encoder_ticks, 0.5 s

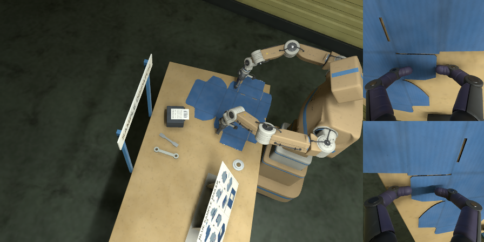R joints 92 8 -118 49 -54 19 49, 553 -162 804, 15 18 -97, -2 98 18, 41, tips 0 -30 130, 0 28 130. L joints 91 13 -114 50 -56 16 42, 554 193 805, 16 -18 -97, 4 98 -18, 42, tips 0 30 130, 0 -28 131. Torso joints 459. Base. Camera 556 1094 2525, 13 -43 -89, -92 -38 6
3097,2136,703,2603,1436,2265,2604,41,0,-30,130,0,28,130,3085,2195,754,2618,1407,2232,2529,42,0,30,130,0,-28,131,459,0,0,2048

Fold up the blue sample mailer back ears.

3067,2302,806,2677,1539,2370,2527,39,0,-27,130,0,28,130,3057,2328,837,2639,1489,2389,2437,39,0,27,130,0,-28,130,459,0,0,2048
